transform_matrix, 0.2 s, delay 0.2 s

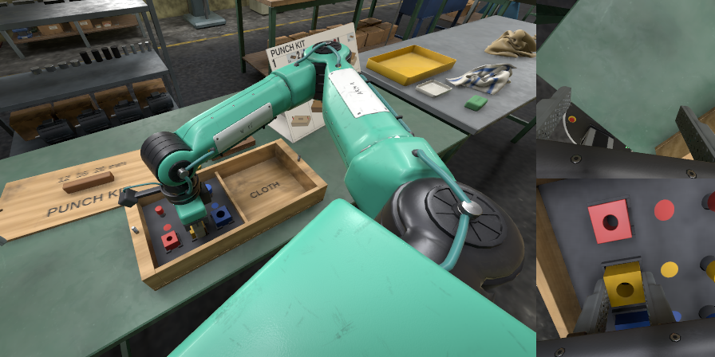R 418 -119 852, -2 3 -100, 98 -22 -3, 33. L 518 206 978, -1 0 -100, 40 -92 0, 110. Base. Head -44 49. Camera 111 -53 1326, 48 -45 -75, -69 -73 0
right matrix: 0.219 0.976 -0.020 0.418 0.975 -0.218 0.030 -0.119 0.025 -0.026 -0.999 0.852; gripper: 0.033
left matrix: 0.917 0.399 -0.006 0.518 0.399 -0.917 0.000 0.206 -0.006 -0.002 -1.000 0.978; gripper: 0.110
base: 0.000 0.000 0.000
head: -0.759 0.851

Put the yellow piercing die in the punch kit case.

right matrix: 0.215 0.977 -0.007 0.418 0.977 -0.215 0.006 -0.118 0.004 -0.009 -1.000 0.850; gripper: 0.023
left matrix: 0.917 0.399 -0.006 0.518 0.399 -0.917 0.000 0.206 -0.006 -0.003 -1.000 0.978
head: -0.757 0.850
